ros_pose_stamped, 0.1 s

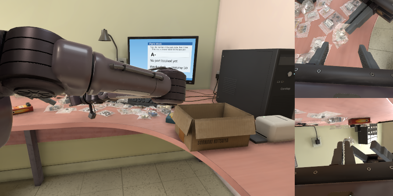R 570 -83 90, 54 79 -28, -82 57 1, 3. L 556 -18 108, 38 -66 -64, -92 -28 -26, 64. Camera -236 -384 321, 96 -10 -26, -10 -99 1
right_pose: {position: {x: 0.5697, y: -0.0828, z: 0.0903}, orientation: {x: -0.371, y: 0.709, z: 0.281, w: 0.529}}
right_gripper: {position: 0.0030}
left_pose: {position: {x: 0.5561, y: -0.0182, z: 0.1078}, orientation: {x: 0.695, y: -0.582, z: 0.396, w: 0.146}}
left_gripper: {position: 0.0644}

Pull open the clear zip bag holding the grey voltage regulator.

right_pose: {position: {x: 0.5695, y: -0.0822, z: 0.0914}, orientation: {x: -0.338, y: 0.726, z: 0.298, w: 0.520}}
right_gripper: {position: 0.0059}
left_pose: {position: {x: 0.5560, y: -0.0182, z: 0.1079}, orientation: {x: 0.695, y: -0.582, z: 0.396, w: 0.146}}
